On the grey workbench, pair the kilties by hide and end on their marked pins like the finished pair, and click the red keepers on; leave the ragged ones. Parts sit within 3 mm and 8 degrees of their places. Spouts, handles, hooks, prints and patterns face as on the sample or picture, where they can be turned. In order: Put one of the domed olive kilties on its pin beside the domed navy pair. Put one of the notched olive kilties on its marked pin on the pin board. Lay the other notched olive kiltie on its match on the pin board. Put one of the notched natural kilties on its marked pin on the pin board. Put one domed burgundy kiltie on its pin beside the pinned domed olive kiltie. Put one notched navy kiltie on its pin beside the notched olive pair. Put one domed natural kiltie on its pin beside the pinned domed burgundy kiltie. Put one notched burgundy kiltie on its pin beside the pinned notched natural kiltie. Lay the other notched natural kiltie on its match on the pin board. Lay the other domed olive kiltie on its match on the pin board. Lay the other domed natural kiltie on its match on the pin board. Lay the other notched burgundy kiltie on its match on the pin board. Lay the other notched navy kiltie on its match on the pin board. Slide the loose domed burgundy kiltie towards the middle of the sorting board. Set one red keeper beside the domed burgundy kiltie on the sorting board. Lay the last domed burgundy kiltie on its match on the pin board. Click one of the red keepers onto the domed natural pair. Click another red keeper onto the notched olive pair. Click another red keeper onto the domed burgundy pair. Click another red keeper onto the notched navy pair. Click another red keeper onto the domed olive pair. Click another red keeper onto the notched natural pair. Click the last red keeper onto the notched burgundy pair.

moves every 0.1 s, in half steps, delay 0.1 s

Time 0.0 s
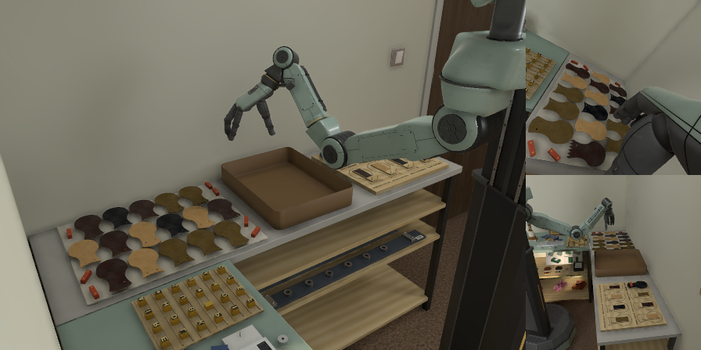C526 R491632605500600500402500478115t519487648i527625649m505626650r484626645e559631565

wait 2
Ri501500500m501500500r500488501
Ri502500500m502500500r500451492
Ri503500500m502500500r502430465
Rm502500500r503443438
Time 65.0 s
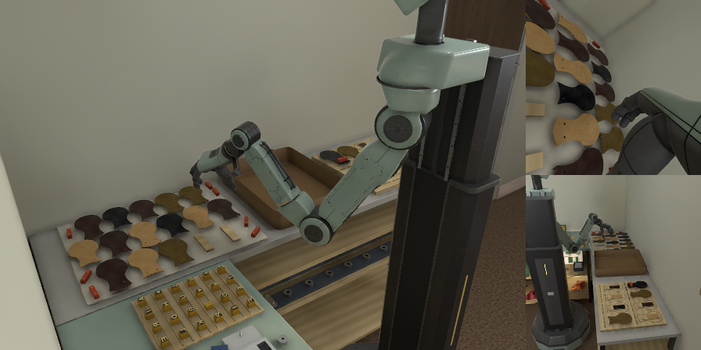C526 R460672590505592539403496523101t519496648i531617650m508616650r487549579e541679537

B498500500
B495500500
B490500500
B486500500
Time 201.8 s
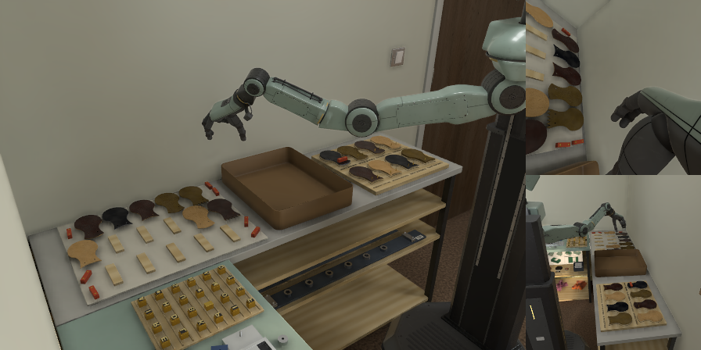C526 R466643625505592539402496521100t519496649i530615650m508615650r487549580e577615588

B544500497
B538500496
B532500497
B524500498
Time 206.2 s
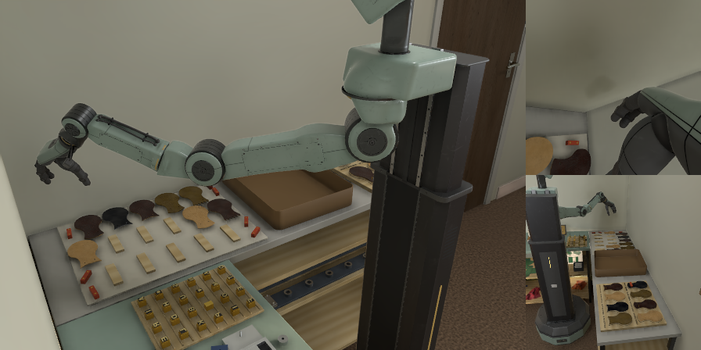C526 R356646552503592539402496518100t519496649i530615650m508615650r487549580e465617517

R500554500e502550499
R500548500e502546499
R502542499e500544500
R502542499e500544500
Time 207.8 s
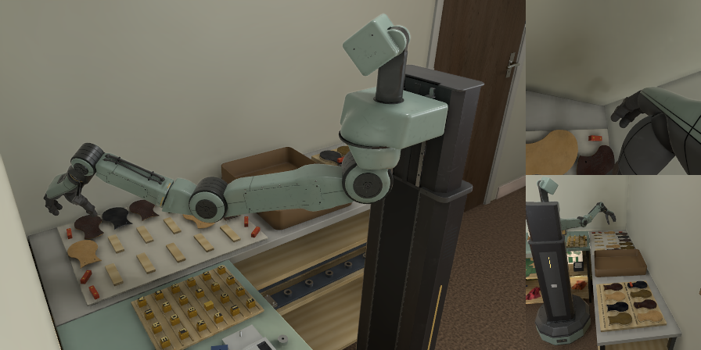C526 R356672552503592539402496518100t519496649i530615650m508615650r487549580e465644517

R494556500
R496582498
R496596498
R499600498
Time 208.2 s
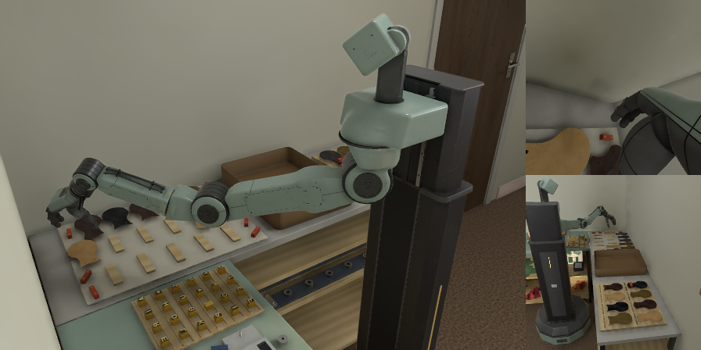C526 R355683552504592539402496518100t519496649i530615650m508615650r487549580e466648517

R500590500
R500570500
R500548500
R500522500
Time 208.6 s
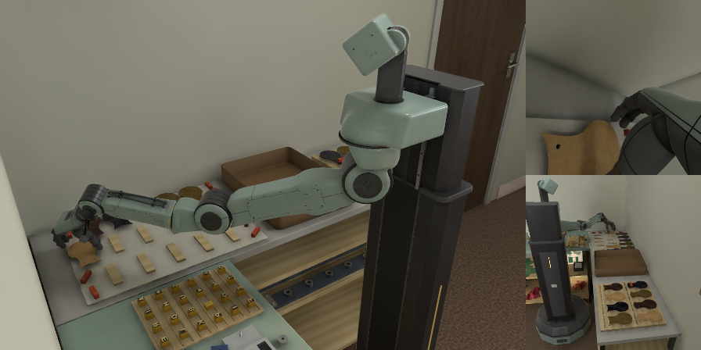C526 R354704552504592539402496518100t519496649i530615650m508615650r487549580e468653517

R500506500
Rt501501500
hold
R500502500t501503500i500497500m500498500
Rt501506500i500494500m500495500
Rt501507500m500495500
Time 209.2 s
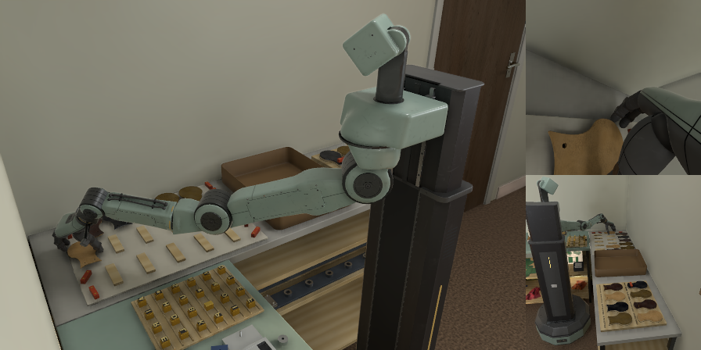C526 R354706552504592539402497518099t518496648i530614650m508615650r487549580e468653516

Rt501504501i500498500m500499500
Rt501507501i500497500m500498500r500500498
Rt501510501i500495501m500497500r500500496
hold
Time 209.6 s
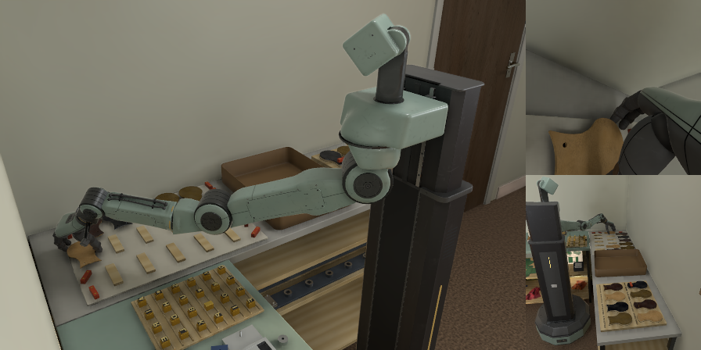C526 R355705552504592539402497518091t518500648i530610650m508610650r487549579e468653516

Rt502510501i500495501m500497500r500500496
Ri500495500m500497500r500500497
Rt502506501r500500497
Rt502504500i500497500r500501497
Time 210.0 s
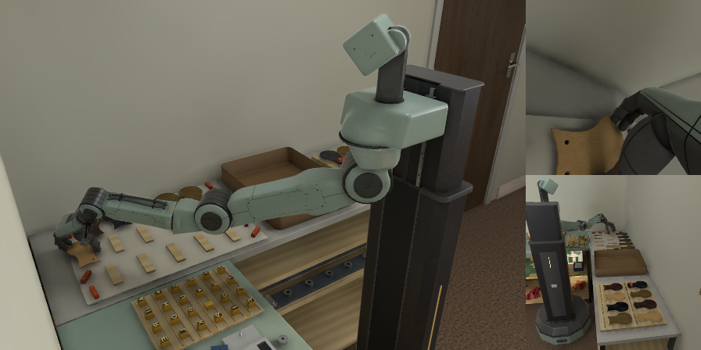C526 R354705552504592539402496518083t518505649i531607650m508607650r487549574e468653516

R500502500t502502500m501500500r500501497
R500500500i500499500r500501499
R500496500t502501500m500501500r500500501
R500488500r500500503
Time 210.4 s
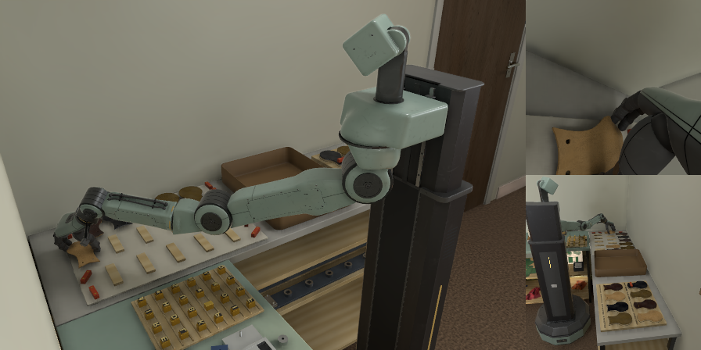C526 R354705552504592539402496518083t519505649i531607650m509607650r487550571e468654516

R500476500t501500500r500499504
R501454502t500501500
R504434499i500499500r500499503
R514420498502500499500
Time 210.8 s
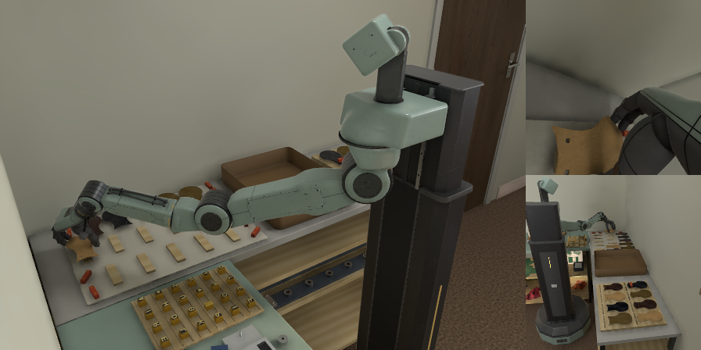C526 R355698552503592539402496518085t520504649i531607650m508608650r487549575e468654517

R529416496502500496500t500501500
R541428496r500500501
R553446494500500497500
R560460493502500496500t499502500r500500501
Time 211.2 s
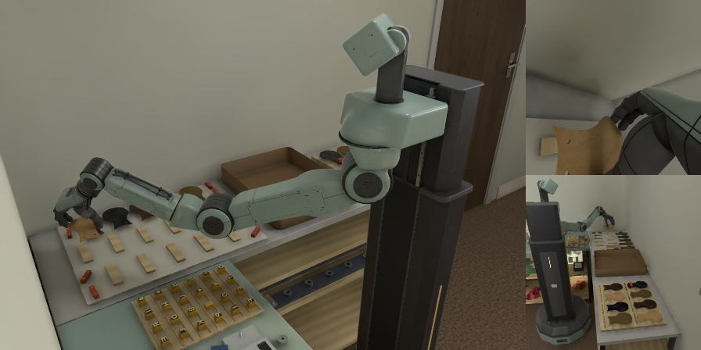C526 R362681551504592540402497517086t520503649i531608650m508608650r487548577e469657516

R567468492
R576474490502502496500
R584482491503502495500
R592488490
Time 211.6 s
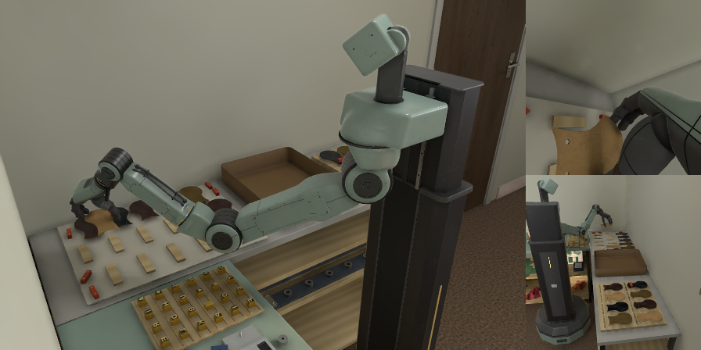C526 R378674550505591541402497517086t519503648i531608650m508608650r487548578e474668516

R587494491500500494500
R570498492
R544500496500502494500
R520502499
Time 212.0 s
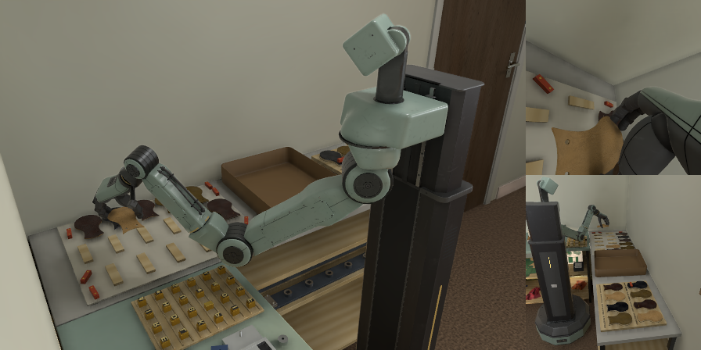C526 R393672548506591542401498517086t519503648i531608650m508608650r487548578e481679515

hold
hold
hold
R500494500
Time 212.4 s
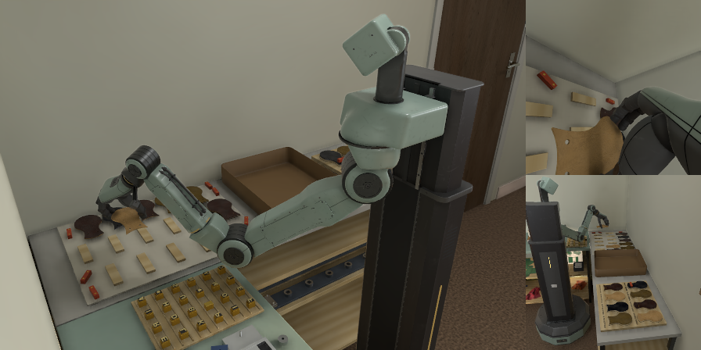C526 R396673548508590542402500517086t519503648i531608650m508608650r487548578e482680514

R500482500e500482500
R500466500e502466499
R500458500e502458499
R500462500e502462499
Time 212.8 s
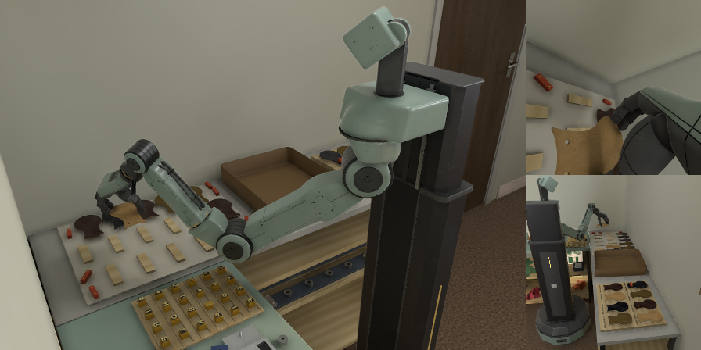C526 R396667548508590542402500518086t519503648i531608650m508608650r487548578e481676514

R500474500e502474499
hold
hold
hold
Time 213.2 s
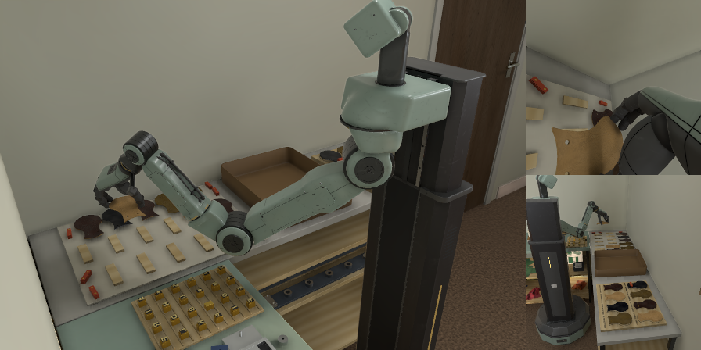C526 R396663548508590542402501518086t519503648i531608650m508608650r487548578e482670514

hold
hold
B499500500
B496500500
B489500500
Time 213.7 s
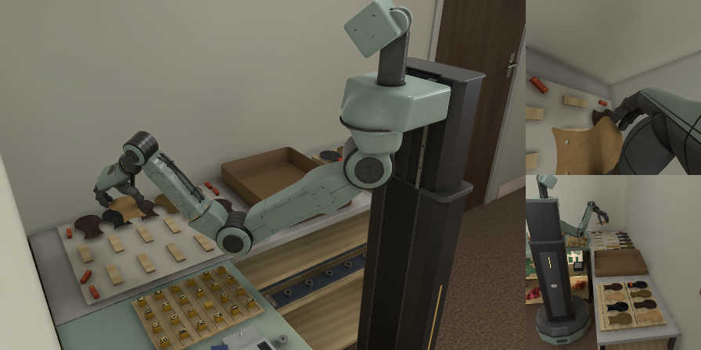C526 R396663548508590542402501518086t519503648i531608650m508608650r487548578e482670514

B482500499
B475500498
B470500498
B464500498
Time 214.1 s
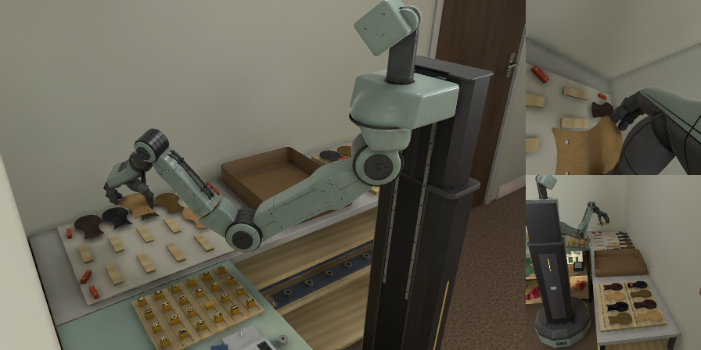C526 R404663553508590542402501518086t519503648i531608650m508608650r487548578e488670519

B458500498
B453500498
B449500498
B446500497
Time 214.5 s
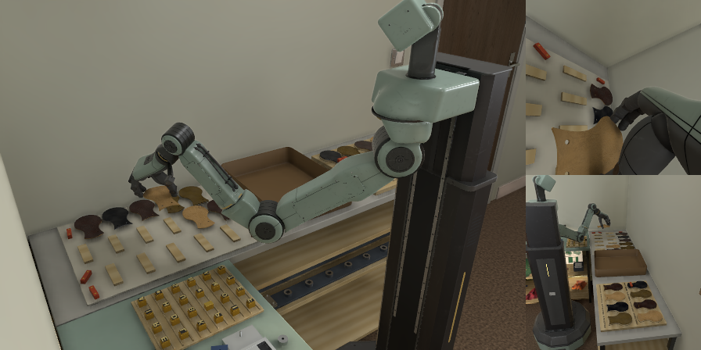C526 R420663565508590542402501518086t519503648i531608650m508608650r487548578e503670529

B443500497
B440500497
B438500497
B437500497
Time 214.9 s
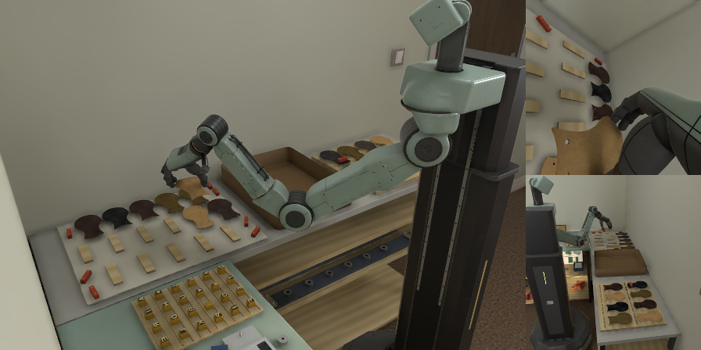C526 R440663578509590542402501519086t519503648i531608650m508608650r487548578e525670543

B437500497
B438500497
R499500498 B439500497
B441500497
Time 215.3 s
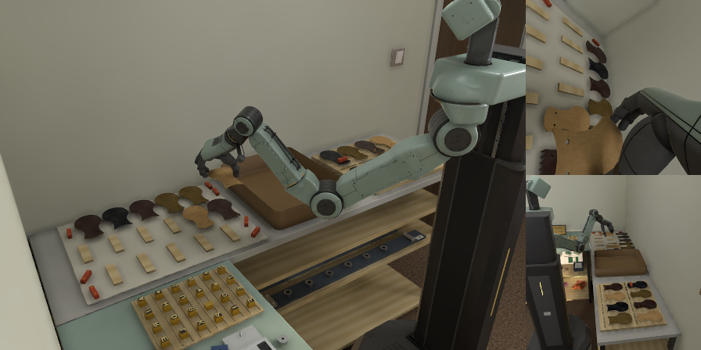C526 R467663596509590542402500520086t519503648i531608650m508608650r487548578e549670559

B444500497
B447500498
B451500498
B456500498
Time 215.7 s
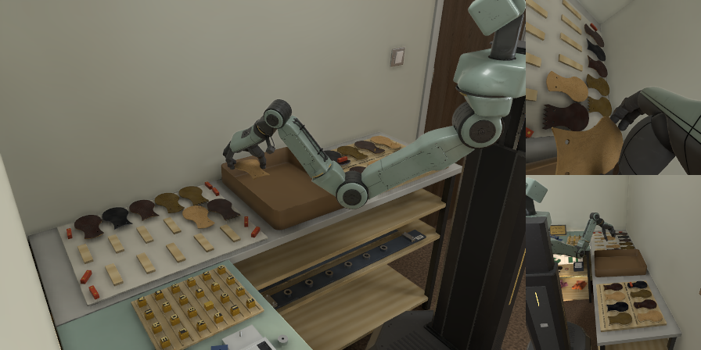C526 R489662610509590542402500521086t519503648i531608650m508608650r487548578e571670572

B461500498
B467500499
B473500499
B479500499
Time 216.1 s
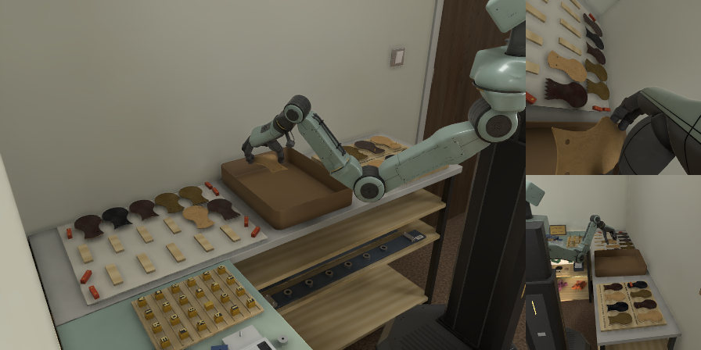C526 R503662619509591541402500521086t519503648i531608650m508608650r487548578e586670582

B485500499
B492500500
B496500501
B495500501
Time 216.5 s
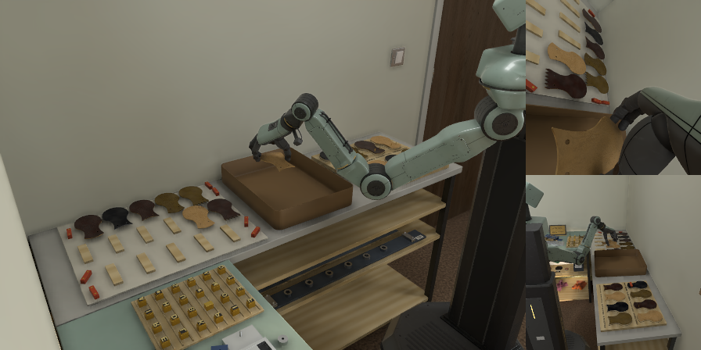C526 R508662623509591541402500521086t519503648i531608650m508608650r487548578e592670586

B489500501
B481500501
B474500502
B468500502
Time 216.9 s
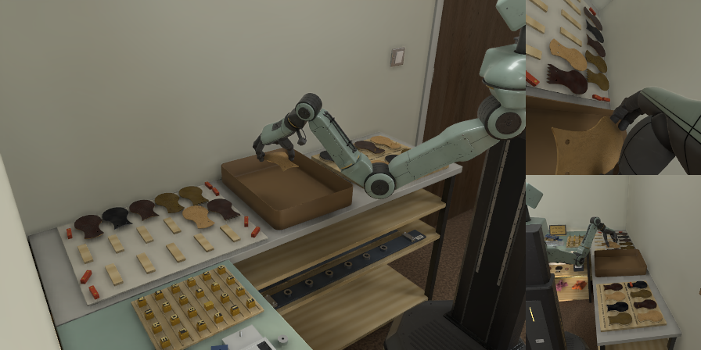C526 R512663624510590542402501521086t519503648i531608650m508608650r487548578e596670588

B463500502
B458500502
B453500502
B448500502
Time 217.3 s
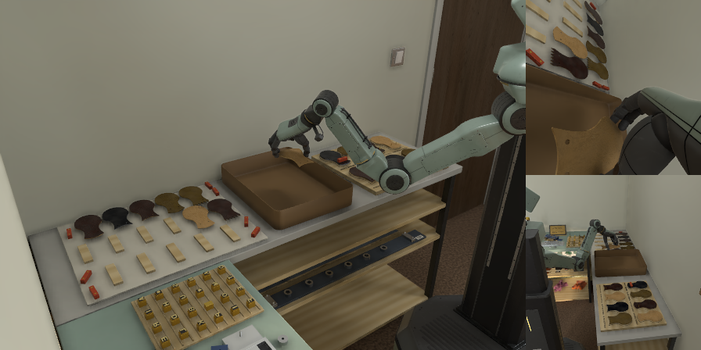C526 R528663633509590542402501520086t519503648i531608650m508608650r487548578e610670596

B445500503
B442500503
B440500503
B438500503
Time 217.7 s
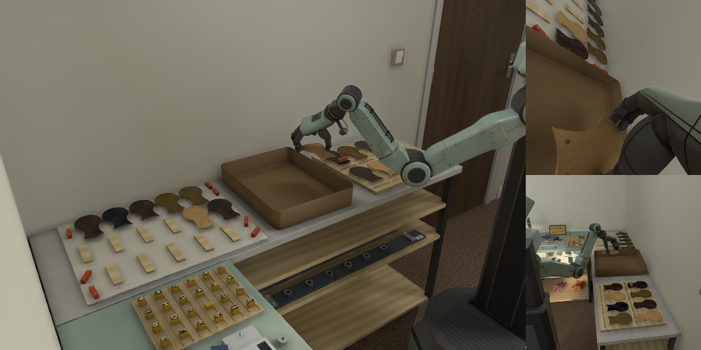C526 R549663645509590542402501520086t519503648i531608650m508608650r487548578e631670608

B437500504
B437500504
B438500504
B439500503
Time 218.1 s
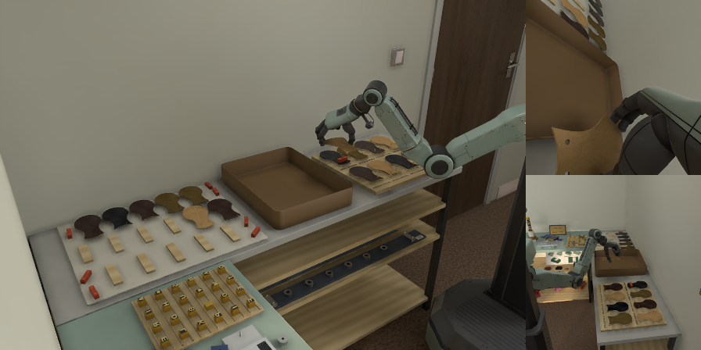C526 R573662658508590542402500519086t519503648i531608650m508608650r487548578e655670621

B441500503
B444500503
B448500503
B451500503
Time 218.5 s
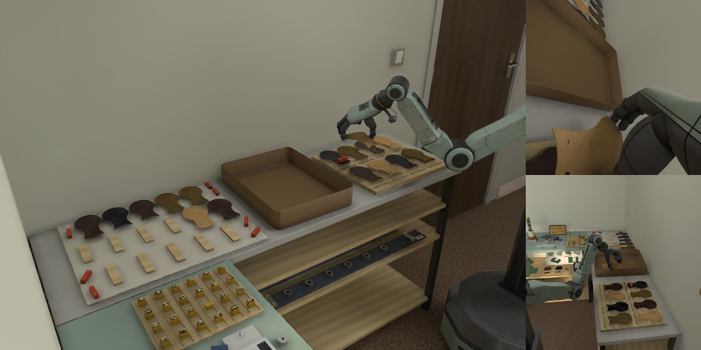C526 R592662668508590542402500518086t519503648i531608650m508608650r487548578e677670634

B455500503
B461500502
B467500501
B473500501
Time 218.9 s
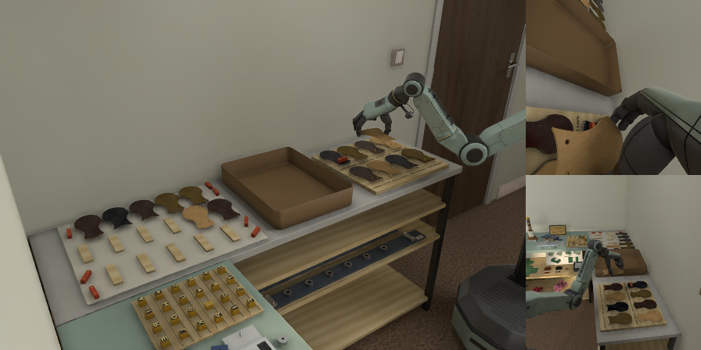C526 R611662679508591542401500517086t519503648i531608650m508608650r487548578e694670645

B479500501
B485500501
B492500500
hold
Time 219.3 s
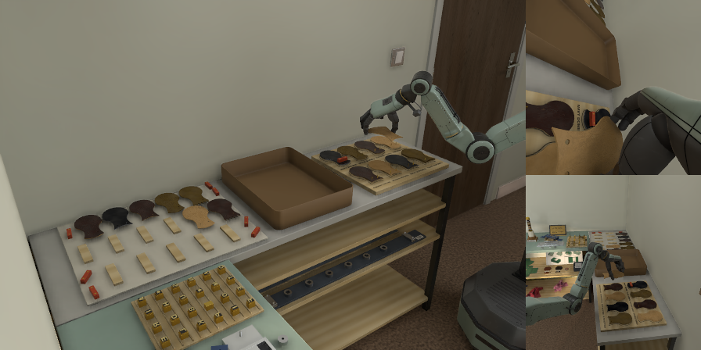C526 R617662683507591542401500517086t519503648i531608650m508608650r487548578e703670650

hold
R509516516503500497500
R520530533503500495500
R516544528505502493500
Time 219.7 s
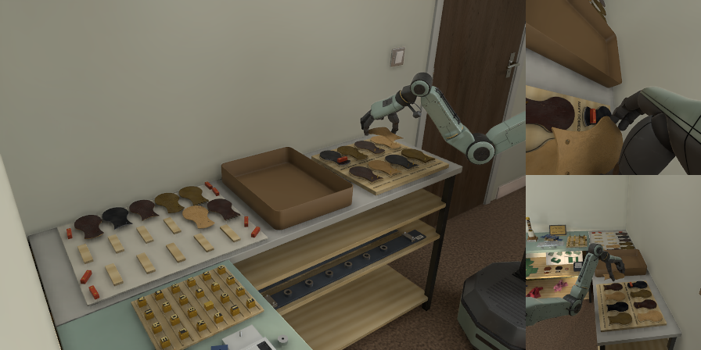C526 R619665685509590543401502517086t519503648i531608650m508608650r487548578e704671650

R505546512505502493500
R500532500
hold
hold
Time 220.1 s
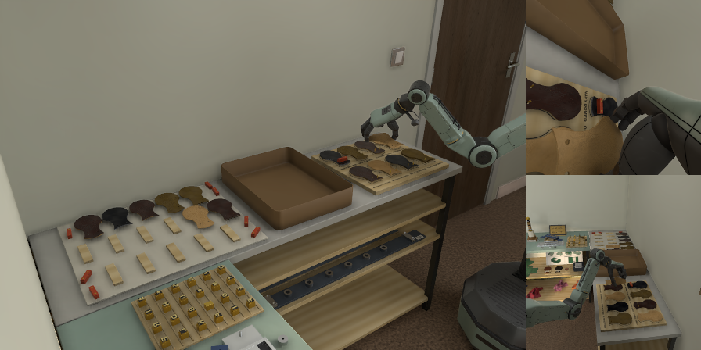C526 R620673688513588545402505518086t519503648i531608650m508608650r487548578e707675651

hold
R507520502500500503500
R513542502498500504500
R511562501497502505500
